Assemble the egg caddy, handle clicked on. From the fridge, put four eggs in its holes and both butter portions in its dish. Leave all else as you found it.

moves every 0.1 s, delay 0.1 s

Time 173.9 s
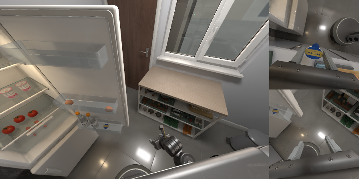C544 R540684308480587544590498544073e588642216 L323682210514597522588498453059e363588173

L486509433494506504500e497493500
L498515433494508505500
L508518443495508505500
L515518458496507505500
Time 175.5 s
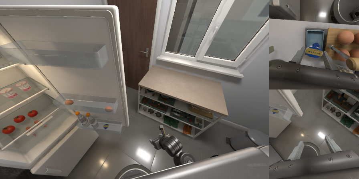C544 R540684308480587544590498544073e588642216 L321694172507599510580500440059e367589169

L500512500
L500509500
L501507500
L501506500
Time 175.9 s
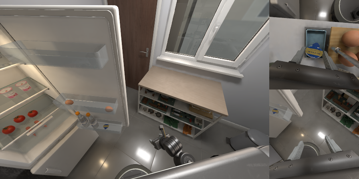C544 R540684308480587544590498544073e588642216 L321699172507599510580500440059e366593173

L500505500
hold
L500502500
hold
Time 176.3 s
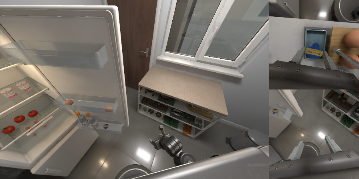C544 R540684308480587544590498544073e588642216 L321700172507599510580500440059e365595175

hold
hold
L500500500500500500500 B500500500
hold
hold
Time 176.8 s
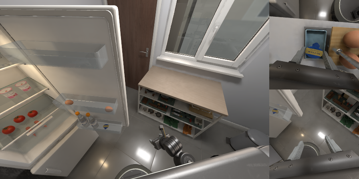C544 R540684308480587544590498544073e588642216 L321700172507599509580500440059e365594175

hold
L500500500500500500500
hold
hold
hold
